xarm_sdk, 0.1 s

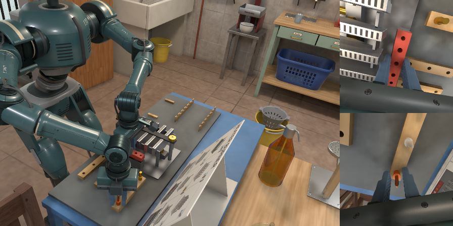R 553 -304 45, 0 0 -100, 87 50 0, 23. L 470 -128 77, 0 6 -100, 0 -100 -6, 22. Base. Camera 901 -760 759, -35 75 -56, 87 48 10
right.set_servo_cartesian([553.1, -304.4, 44.6, 179.9, -0.1, 119.9])
right.set_gripper_position(178)
left.set_servo_cartesian([469.7, -128.0, 77.4, -176.6, -0.3, 0.1])
left.set_gripper_position(168)
base.move(0.0, 0.0, 0.0)

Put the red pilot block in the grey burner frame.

right.set_servo_cartesian([553.1, -304.2, 44.6, 179.9, -0.1, 119.9])
left.set_servo_cartesian([469.7, -128.0, 69.4, -176.6, -0.3, 0.1])
left.set_gripper_position(0)
